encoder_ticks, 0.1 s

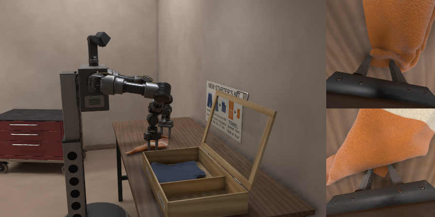R joints 85 16 -126 109 -55 -16 -102, 411 -153 17, 0 0 -100, 98 20 0, 41. L joints 80 8 -113 68 -64 -1 29, 562 117 18, 0 0 -100, -84 54 0, 51. Torso joints 803. Base. Camera 77 -2017 717, 21 95 -22, 98 -21 -1
3014,2235,610,3289,1422,1863,885,41,2953,2144,766,2827,1320,2038,2379,51,803,0,0,2048

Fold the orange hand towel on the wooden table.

3008,2234,608,3280,1426,1862,877,41,2947,2141,764,2818,1325,2037,2375,51,802,0,0,2048
